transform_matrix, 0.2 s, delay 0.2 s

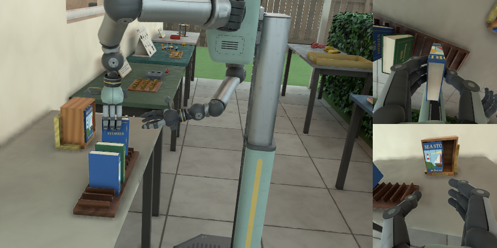R 376 -36 107, 94 20 -26, 21 -98 -1, 56, tips 0 -37 145, 23 36 147, 0 36 147, -23 36 147. L 446 228 193, 2 1 -100, 33 -94 0, 22, tips 0 21 144, 23 -18 146, 0 -18 147, -23 -19 146. Base. Camera 62 1460 682, 8 -93 -35, -99 -11 6
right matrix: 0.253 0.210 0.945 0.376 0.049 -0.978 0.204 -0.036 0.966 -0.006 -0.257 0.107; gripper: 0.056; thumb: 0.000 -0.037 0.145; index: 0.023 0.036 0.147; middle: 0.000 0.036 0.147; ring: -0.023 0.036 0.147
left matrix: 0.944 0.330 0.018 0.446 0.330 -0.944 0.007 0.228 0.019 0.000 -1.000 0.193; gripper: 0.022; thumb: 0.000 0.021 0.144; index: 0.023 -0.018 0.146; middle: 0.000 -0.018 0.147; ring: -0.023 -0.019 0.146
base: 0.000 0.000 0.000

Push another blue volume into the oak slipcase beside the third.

right matrix: 0.253 0.210 0.945 0.375 0.048 -0.978 0.204 -0.037 0.966 -0.006 -0.257 0.108; thumb: 0.000 -0.038 0.145; ring: -0.023 0.035 0.147
left matrix: 0.564 0.823 0.068 0.461 0.824 -0.566 0.013 0.160 0.049 0.049 -0.998 0.194; gripper: 0.007; thumb: 0.000 -0.007 0.130; index: 0.023 -0.003 0.141; middle: 0.000 -0.002 0.140; ring: -0.023 -0.004 0.141
